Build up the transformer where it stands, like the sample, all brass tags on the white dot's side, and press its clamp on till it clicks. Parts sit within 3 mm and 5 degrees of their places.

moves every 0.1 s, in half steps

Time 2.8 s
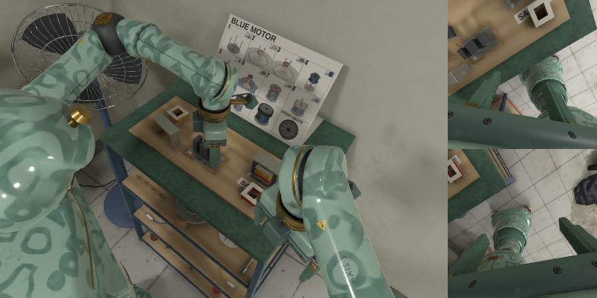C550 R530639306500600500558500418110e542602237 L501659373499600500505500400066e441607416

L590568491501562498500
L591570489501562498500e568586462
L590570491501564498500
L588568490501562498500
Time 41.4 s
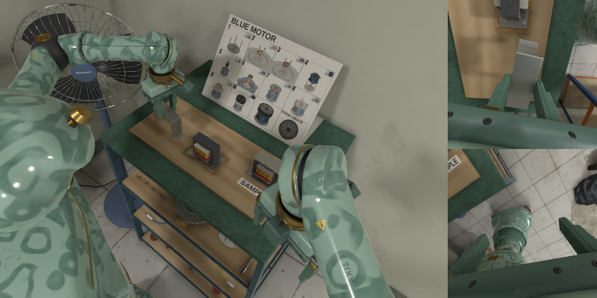C550 R530639307500600500558500418110e542602237 L466673422500600500427500431036e395630430

L567444466500490500500
L574464462500490500500
L577486459500490500500
L577502459501488498500
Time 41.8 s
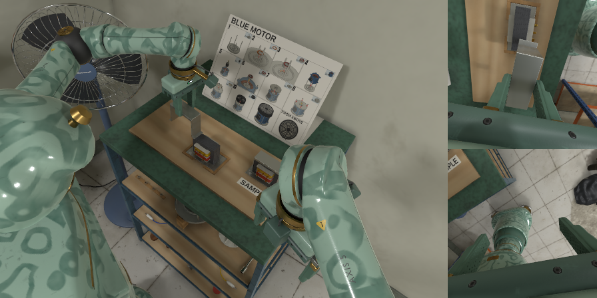C550 R530639307500600500558500418110e542602237 L481665414499600500433499426036e412625429

L570512463501490498500
L559518469501492498500
L539522479501494498500
L518520491
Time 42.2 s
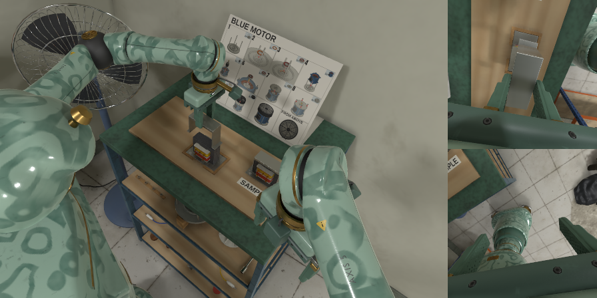C550 R530639306500600500558500418110e542602237 L494668408500600500438500422036e425626426

L505512498
hold
hold
hold
hold
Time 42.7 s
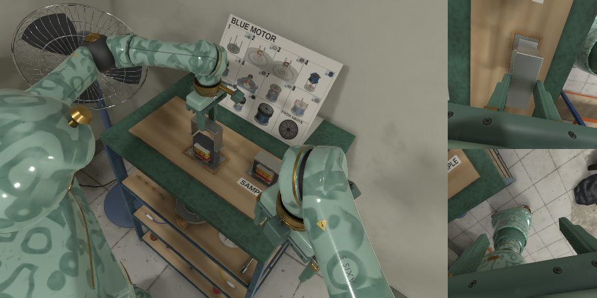C550 R530639306500600500558500418110e542602237 L495670407500600500438500422036e426627426

L498500499
L498504499
L498508499
L500508500
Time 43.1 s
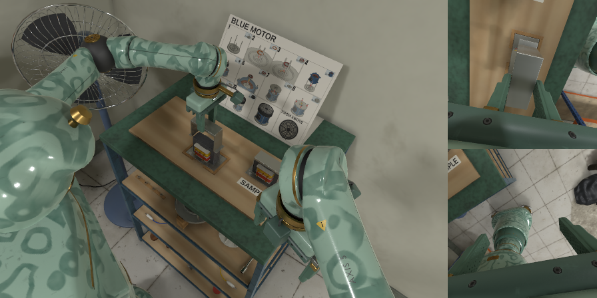C550 R530639307500600500558500418110e542602237 L495672407500600500438500422036e425627426

L500508500
L499508497
L499510497
L498508499
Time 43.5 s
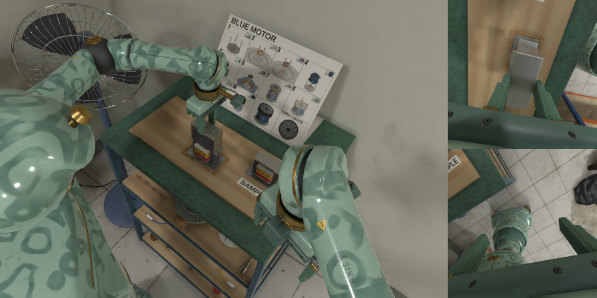C550 R530639307500600500558500418110e542602237 L495674407500600500438500422036e425629426

L500508500
L500508500e503514499
L498508499
L498506499
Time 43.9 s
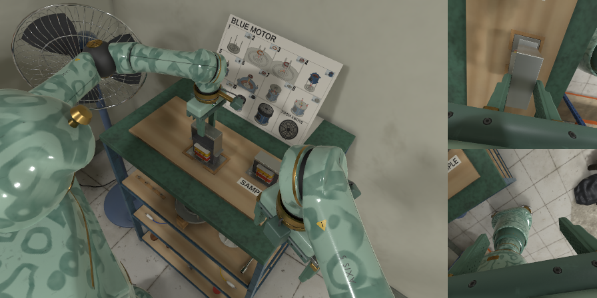C550 R530639307500600500558500418110e542602237 L495676407500600500438500422036e425631426

hold
hold
hold
L498510499
L498520499
